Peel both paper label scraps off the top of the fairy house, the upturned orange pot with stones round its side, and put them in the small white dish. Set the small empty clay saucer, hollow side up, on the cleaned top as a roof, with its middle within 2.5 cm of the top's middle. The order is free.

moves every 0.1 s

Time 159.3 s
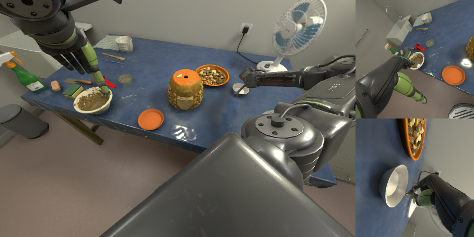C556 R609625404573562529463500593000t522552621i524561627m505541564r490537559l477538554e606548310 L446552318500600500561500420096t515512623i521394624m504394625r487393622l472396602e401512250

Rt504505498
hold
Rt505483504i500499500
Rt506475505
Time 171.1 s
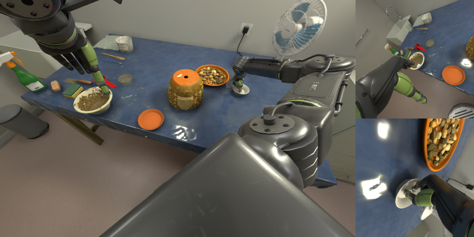C556 R600631398575565491468548581000t542546620i525561627m505541564r490537559l477538554e599554320 L446552318500600500561500420096t515512623i521394624m504394625r487393622l472396602e401512250

Rt500502498
hold
hold
Rt500500501
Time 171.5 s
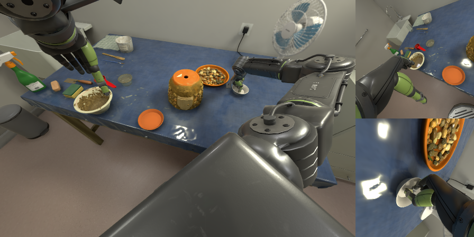C556 R600631398575565491468548581000t542548618i525561627m505541564r490537559l477538554e599554320 L446552318500600500561500420096t515512623i521394624m504394625r487393622l472396602e401512250

Rt500499501
Rt500499501
hold
hold
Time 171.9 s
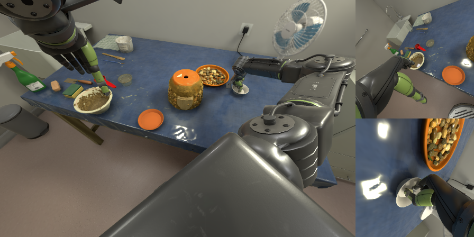C556 R600631398575565491468548581000t542547619i525561627m505541564r490537559l477538554e599554320 L446552318500600500561500420096t515512623i521394624m504394625r487393622l472396602e401512250

Rt500492503
hold
hold
hold
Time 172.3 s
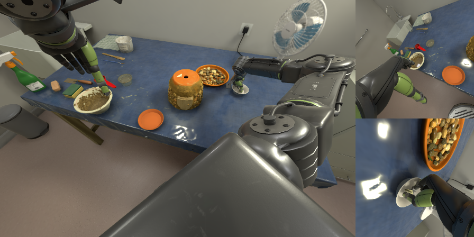C556 R600631398575565491468548581000t542539622i525561627m505541564r490537559l477538554e599554320 L446552318500600500561500420096t515512623i521394624m504394625r487393622l472396602e401512250

hold
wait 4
R499498499495499497500
R499498499490499494500
R497498499488499493500
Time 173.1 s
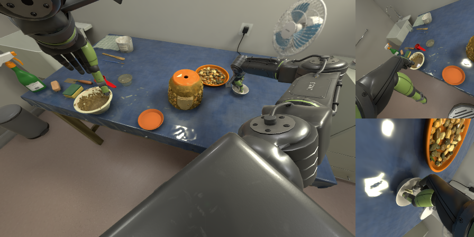C556 R600631398578561487469555577000t542539622i525561627m505541564r490537559l477538554e596556322 L446552318500600500561500420096t515512623i521394624m504394625r487393622l472396602e401512250

R497498499488499493500
R498499499489498493500
R499499499490498494500
R500499499494499496500
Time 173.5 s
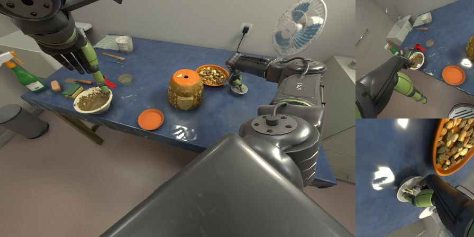C556 R600631398584551480473570566000t542539622i525561627m505541564r490537559l477538554e591561327 L446552318500600500561500420096t515512623i521394624m504394625r487393622l472396602e401512250

R500499498
hold
hold
hold
hold
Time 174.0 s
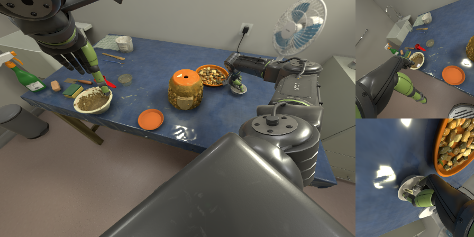C556 R600631397585549479474572565000t542539622i525560627m505541564r490537559l477538554e590561327 L446552318500600500561500420096t515512623i521394624m504394625r487393622l472396602e401512250

R500497498503501502500
R499495497507502504500
R499493495508502505500
R498492495508501505500
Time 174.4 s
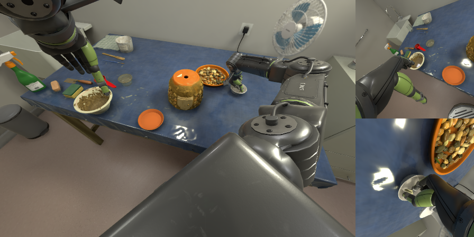C556 R599630397582555482472565570000t542539622i525561627m505541564r490537559l477538554e594558325 L446552318500600500561500420096t515512623i521394624m504394625r487393622l472396602e401512249

hold
hold
hold
hold
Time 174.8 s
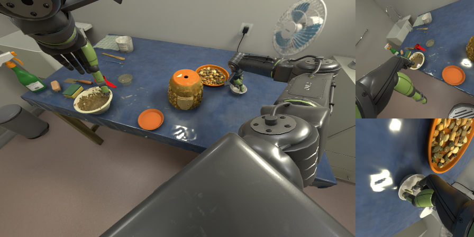C556 R599629396580557484471562573000t542539622i525561627m505541564r490537559l477538554e595557323 L446552318500600500561500420096t515512623i521394624m504394625r487393622l472396602e401512250

Ri501508501
Ri501508500
Ri500507500
Ri500507499
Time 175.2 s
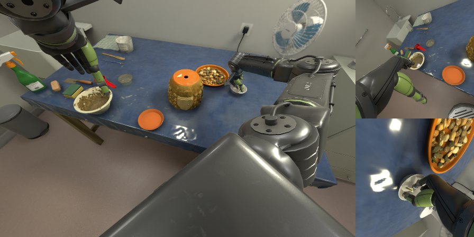C556 R599629396580557483471562573000t542539622i525568627m505541564r490537559l477538554e595557323 L446552318500600500561500420096t515512623i521394624m504394625r487393622l472396602e401512250

Ri501510500
Ri502511500
Ri502505501
Ri501494501
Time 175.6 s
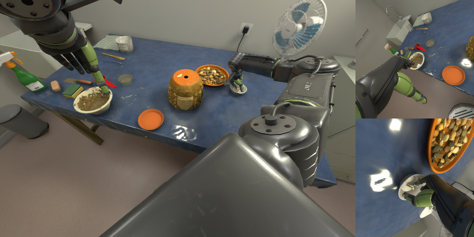C556 R599629396580557483471562573005t542539622i526578628m505541564r490537559l477538554e595557323 L446552318500600500561500420096t515512623i521394624m504394625r487393622l472396602e401512250

Ri501492501
Ri500492500
Ri498491499
Ri497493499
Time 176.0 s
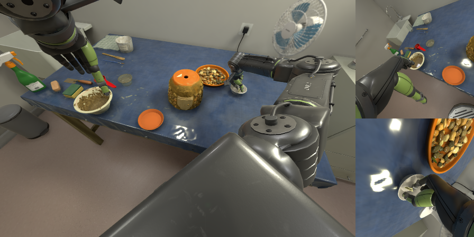C556 R599629396580557483471562573000t542539622i527568628m505541564r490537559l477538554e595557323 L446552318500600500561500420096t515512623i521394624m504394625r487393622l472396602e401512250

R500498499501500501500i497497499
R499498500503500501500i498504500
R499498501505500502500i499510500
R499499501505500502500i501512501
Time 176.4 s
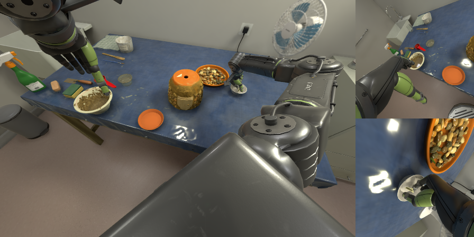C556 R599629397579559486470559575001t542539622i524569628m505541564r490537559l477538554e596556322 L446552318500600500561500420096t515512623i521394624m504394625r487393622l472396602e401512250

R499499500505499501500i504513500
R499500499504499500500i507508500
Ri506500500
Ri504492501
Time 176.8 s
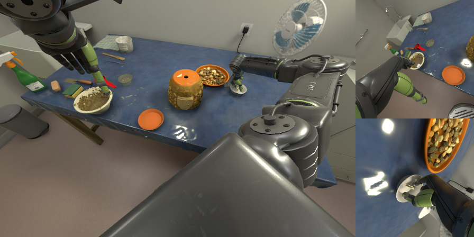C556 R599629398579561490469554578004t542539622i529577628m505541564r490537559l477538554e597555322 L446552318500600500561500420096t515512623i521394624m504394625r487393622l472396602e401512250

Ri501492501
Rt500504499i498495500
Rt499515494i495497499
Ri495503499
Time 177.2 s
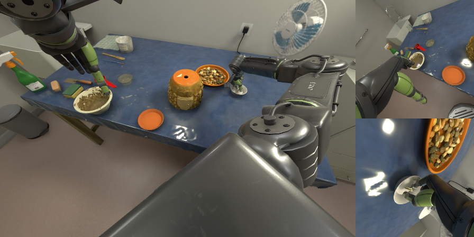C556 R598629397579561489469554578000t542544620i527568628m505541564r490537559l477538554e597555321 L446552318500600500561500420096t515512623i521394624m504394625r487393622l472396602e401512250

Ri496505499
Ri496507499
Ri498505500
R500498499i502502501
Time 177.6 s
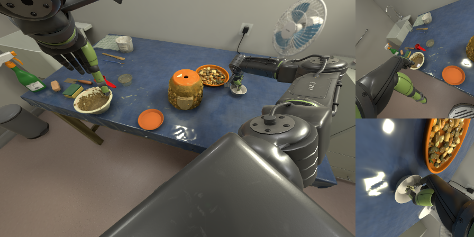C556 R598629397579561489469554578000t541554616i522575627m505541564r490537559l477538554e597555321 L446552318500600500561500420096t515512623i521394624m504394625r487393622l472396602e401512250

Ri504493501
Ri504492501
Ri503492500
Ri502493500
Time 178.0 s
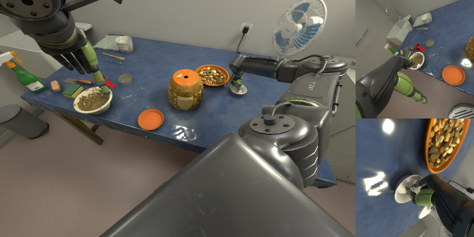C556 R598629397579561489469554578000t541554616i527568628m505541564r490537559l477538554e597555321 L446552318500600500561500420096t515512623i521394624m504394625r487393622l472396602e401512250

Ri501497499
Ri499506500
Ri497508500
Ri497508500
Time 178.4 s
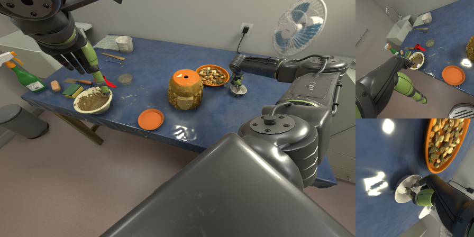C556 R598629397579561489469554578000t541554616i527570628m505541564r490537559l477538554e597555321 L446552318500600500561500420096t515512623i521394624m504394625r487393622l472396602e401512250

Ri496508499
Ri496506499
Ri499502500
Ri502495500
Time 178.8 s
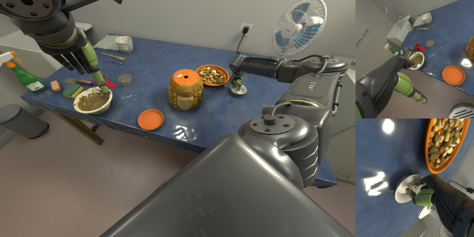C556 R598629397579561489469554578000t541554616i522577627m505541564r490537559l477538554e597555321 L446552318500600500561500420096t515512623i521394624m504394625r487393622l472396602e401512250

Ri504492501
Ri504492501
Ri503492500
Ri502493499
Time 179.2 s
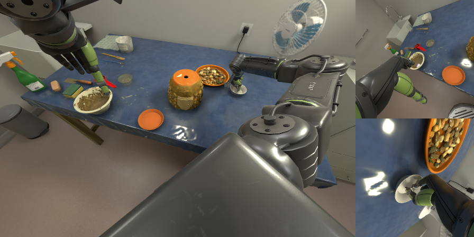C556 R598629397579561489469554578000t541554616i528568628m505541564r490537559l477538554e597555321 L446552318500600500561500420096t515512623i521394624m504394625r487393622l472396602e401512250

Ri500497499
Ri498504500
Ri497508500
Ri497508500
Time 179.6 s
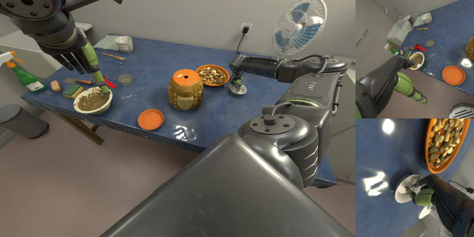C556 R598629397579561489469554578000t541554616i526569628m505541564r490537559l477538554e597555321 L446552318500600500561500420096t515512623i521394624m504394625r487393622l472396602e401512250

Ri496509499
Ri497508500
Ri500504501
Ri503494501
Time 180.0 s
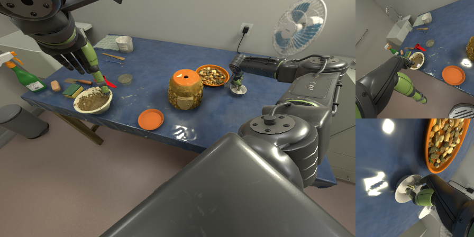C556 R598629397579561489469554578000t541554616i523579628m505541564r490537559l477538554e597555321 L446552318500600500561500420096t515512623i521394624m504394625r487393622l472396602e401512250

Ri504492501
Ri504491500
Ri502490499
Ri501491499
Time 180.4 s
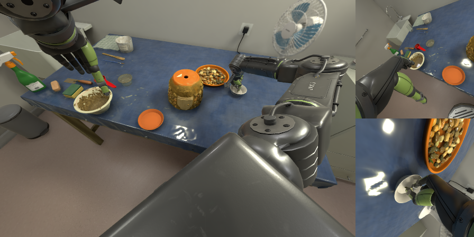C556 R598629397579561489469554578000t541554616i528567628m505541564r490537559l477538554e597555321 L446552318500600500561500420096t515512623i521394624m504394625r487393622l472396602e401512250

Ri499497499
Ri497507500
Ri497508500
Ri497509500
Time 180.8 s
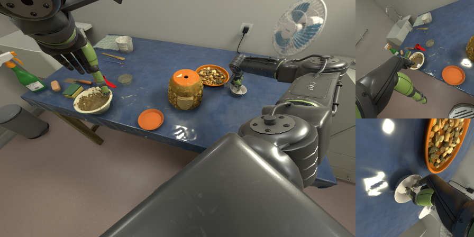C556 R598629397579561489469554578000t541554616i525569628m505541564r490537559l477538554e597555321 L446552318500600500561500420096t515512623i521394624m504394625r487393622l472396602e401512250

Ri496510500
Ri498509500
Ri502504501
Ri505495501
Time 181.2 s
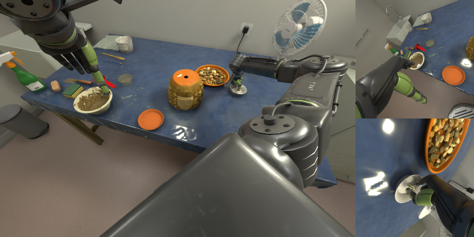C556 R598629397579561489469554578000t541554616i523579628m505541564r490537559l477538554e597555321 L446552318500600500561500420096t515512623i521394624m504394625r487393622l472396602e401512250

Ri504492501
Ri503489500
Ri501486498
Ri500492498
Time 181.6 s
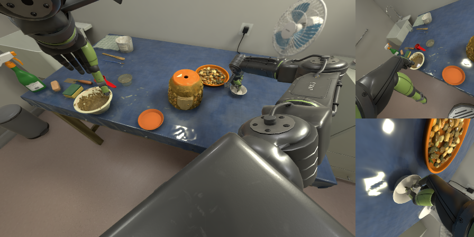C556 R598629397579561489469554578000t541554616i528565628m505541564r490537559l477538554e597555321 L446552318500600500561500420096t515512623i521394624m504394625r487393622l472396602e401512250

Ri499503500
R499498498500499499500i497508500
R499499498502497496500i497508500
R498500498504495493500i496508499
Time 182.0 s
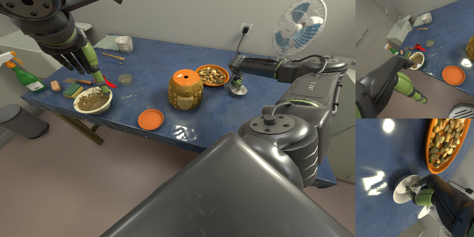C556 R598629397580559491469554578000t541554616i525569627m505541564r490537559l477538554e597555321 L446552318500600500561500420096t515512623i521394624m504394625r487393622l472396602e401512250

R498500497505494492500i497510500
R498500496505494491500i499508501
R498500497506494491500i503499501
R498500497505494492500i504492501
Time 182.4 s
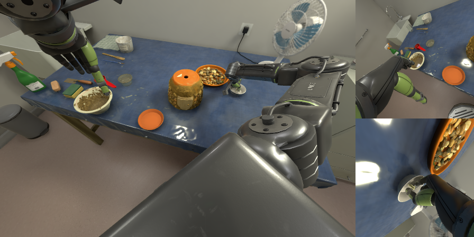C556 R598630397588548503469552579000t541554616i524578628m505541564r490537559l477538554e598555321 L446552318500600500561500420096t515512623i521394624m504394625r487393622l472396602e401512250

R499500497503496495500i504492501
Ri503491500
Ri501490499
Ri500496499
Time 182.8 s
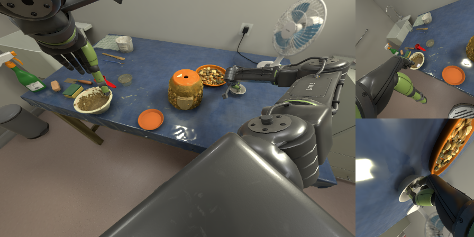C556 R598630397589544507468552580000t541554616i528566628m505541564r490537559l477538554e598555320 L446552318500600500561500420096t515512623i521394624m504394625r487393622l472396602e401512250

Rt494490506i496507500
Rt489470509i497508500
Rt492471508i496508499
Rt499486503i495508499
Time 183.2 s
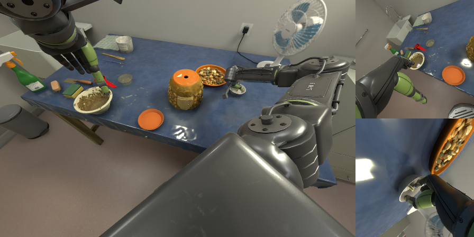C556 R598630397589544507468552579011t532530625i525572628m505541564r490537559l477538554e598555320 L446552318500600500561500420096t515512623i521394624m504394625r487393622l472396602e401512250

Rt504500499i495507499
Rt508504498i495501498
Rt511506496i496493498
Rt510506496i498491498
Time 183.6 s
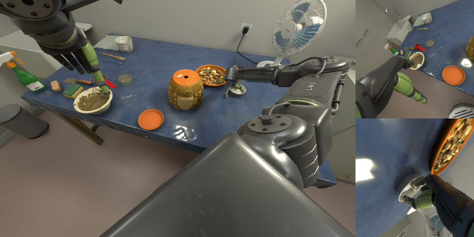C556 R598630397589544507468551580010t539533623i518574626m505541564r490537559l477538554e598555321 L446552318500600500561500420096t515512623i521394624m504394625r487393622l472396602e401512250

Rt505506497
Rt497499501i499496499
Rt493496503i499496499
Rt493495503i499496499
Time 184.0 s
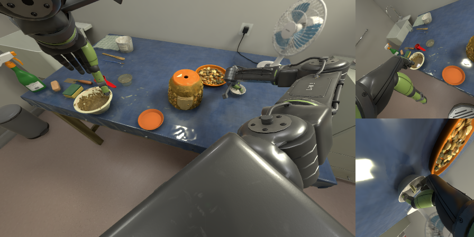C556 R598630397589544507468552579004t541534622i516566624m505541564r490537559l477538554e598555320 L446552318500600500561500420096t515512623i521394624m504394625r487393622l472396602e401512250

Ri500496498
R500498500
R501497502
R503497504
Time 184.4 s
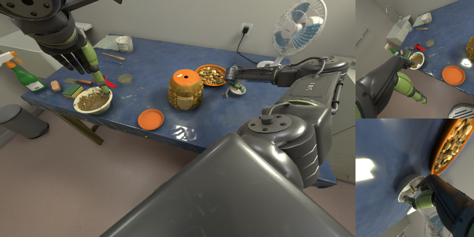C556 R598630397589544507468552580005t537532624i516562622m505541564r490537559l477538554e598556321 L446552318500600500561500420096t515512623i521394624m504394625r487393622l472396602e401512250

R506498505
R509498505
R511498505
R512498505
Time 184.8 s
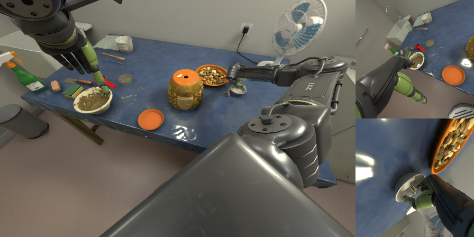C556 R601629400589544507468552580005t536532624i516562622m505541564r490537559l477538554e598556321 L446552318500600500561500420096t515512623i521394624m504394625r487393622l472396602e401512250

R513498506
R513498506
R512499505
R509498504
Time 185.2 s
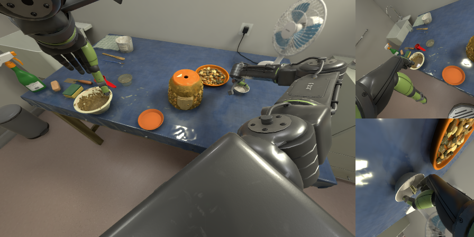C556 R607629403589544507468552580005t536532624i516562622m505541564r490537559l477538554e598556321 L446552318500600500561500420096t515512623i521394624m504394625r487393622l472396602e401512250

R502494500
R496490497
R495482495
R495476496
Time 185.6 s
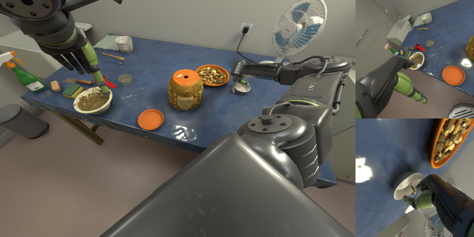C556 R607626403589544507468552579005t536532624i516562622m505541564r490537559l477538554e599554320 L446552318500600500561500420096t515512623i521394624m504394625r487393622l472396602e401512249

R497471497
R499472498
R500482499
R500493499
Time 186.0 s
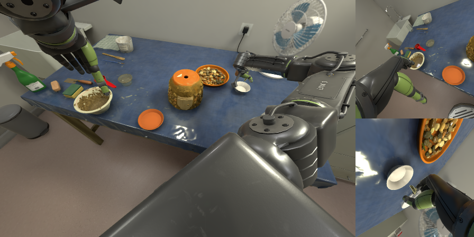C556 R606616403589544507468551580005t536532624i516562622m505541564r490537559l477538554e601551318 L446552318500600500561500420096t515512623i521394624m504394625r487393622l472396602e401512250

hold
hold
hold
hold
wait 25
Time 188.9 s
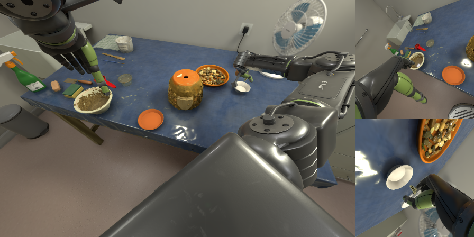C556 R606616403589544507468552579005t536532624i516562622m505541564r490537559l477538554e601551318 L446552318500600500561500420096t515512623i521394624m504394625r487393622l472396602e401512250

hold
hold
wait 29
R491500506505499499500
R482503514509497497500
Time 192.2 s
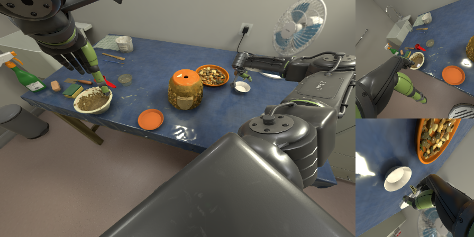C556 R604616405590543510468548581005t536532624i516562622m505541564r490537559l477538554e600552318 L446552318500600500561500420096t515512623i521394624m504394625r487393622l472396602e401512250

R474506519512496495500
R473506521512496495500
R476505518511496496500
R483503512510496496500
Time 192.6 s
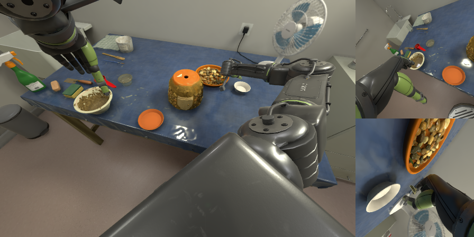C556 R594619414591534522466536587005t536532624i516562622m505541564r490537559l477538554e594559324 L446552318500600500561500421096t515512623i521394624m504394625r487393622l472396602e401512249

R491501505
hold
R500498499
hold
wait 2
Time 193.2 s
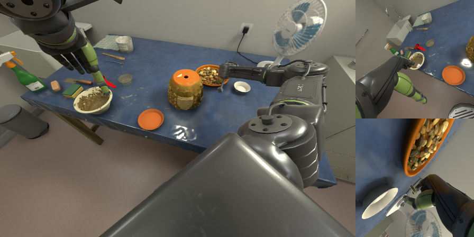C556 R592619415592532524465534587005t536532624i516562622m505541564r490537559l477538554e593561325 L446552318500600500561500420096t515512623i521394624m504394625r487393622l472396602e401512250

hold
hold
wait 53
R502500505
R504502512
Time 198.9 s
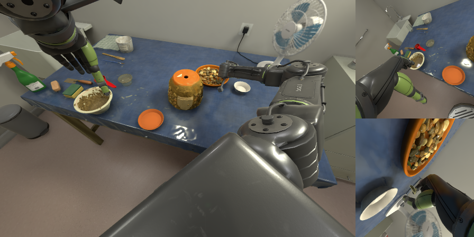C556 R593620417592532524465534587005t536532624i516562622m505541564r490537559l477538554e593561325 L446552318500600500561500420096t515512623i521394624m504394625r487393622l472396602e401512250

R505504517
R506505519
R505507519
R504508517
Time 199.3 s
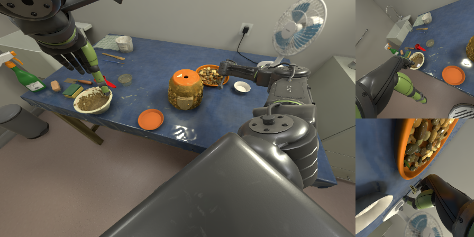C556 R595623425592532524465535587005t536532624i516562622m505541564r490537559l477538554e587566329 L446552318500600500561500420096t515512623i521394624m504394625r487393622l472396602e401512249

R500509510
R496508502
R493505499
R492501500
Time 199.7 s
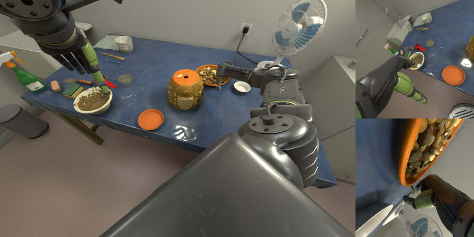C556 R594627427592532524465534587005t536532624i516562622m505541564r490537559l477538554e583569331 L446552317500600500561500420096t515512623i521394624m504394625r487393622l472396602e401512249

R492499501
R492498501
R492497501
R493497501
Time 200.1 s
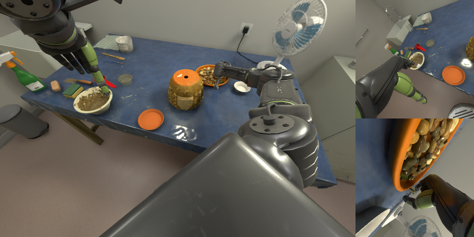C556 R590626429592532524465534587005t536532624i516562622m505541564r490537559l477538554e581570332 L446552318500600500561500420096t515512623i521394624m504394625r487393622l472396602e401512249

R496497500
hold
R500498499
hold
